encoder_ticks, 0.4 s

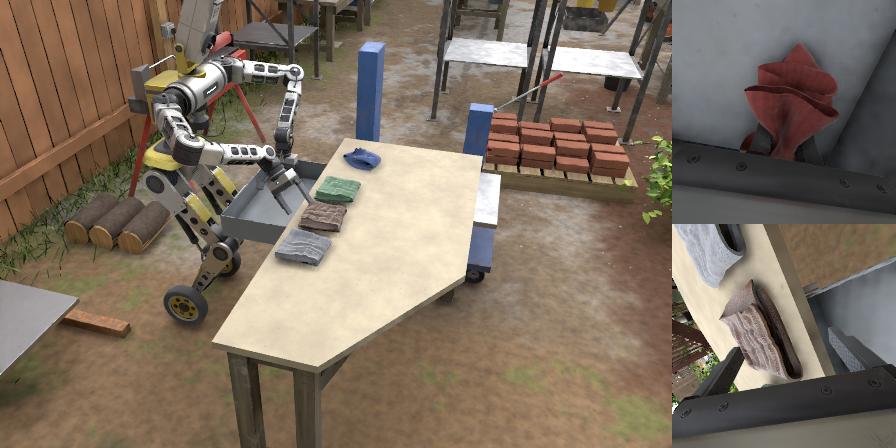R joints 85 50 -108 107 -144 65 2, 541 -255 795, 63 -17 -75, -73 20 -66, 110. L joints 82 32 -124 110 67 -57 -4, 340 130 657, 0 0 -100, -100 1 0, 24. Torso joints 324. Base. Camera 1097 -1768 1803, -22 80 -56, 96 27 1
3017,2622,816,3267,407,2786,2071,110,2978,2412,634,3295,2813,1399,2003,24,324,0,0,2048

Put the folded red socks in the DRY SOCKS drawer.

3015,2621,815,3263,405,2783,2072,110,2975,2410,632,3291,2811,1401,2004,23,324,0,0,2048
